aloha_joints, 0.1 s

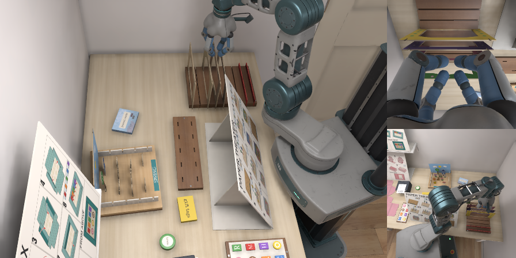R joints 69 7 3 111 0 66 -102, 201 -470 1016, 0 0 -100, 89 45 0, 22, tips 0 -20 157, 20 0 157, 0 20 157, -20 0 157. Torso joints 589. Base. Camera 776 471 2017, -29 -52 -80, -91 40 7
[1.198, 0.122, 0.050, 1.938, -0.001, 1.154, -1.785, 0.13, 0.000, -0.020, 0.157, 0.020, 0.000, 0.157, 0.000, 0.020, 0.157, -0.020, 0.000, 0.157, 0.589, 0.000, 0.000, 0.000]

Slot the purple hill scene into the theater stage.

[1.218, 0.125, 0.068, 1.954, 0.009, 1.118, -1.816, 0.14, 0.000, -0.020, 0.157, 0.020, 0.000, 0.157, 0.000, 0.021, 0.157, -0.020, 0.000, 0.157, 0.589, 0.000, 0.000, 0.000]
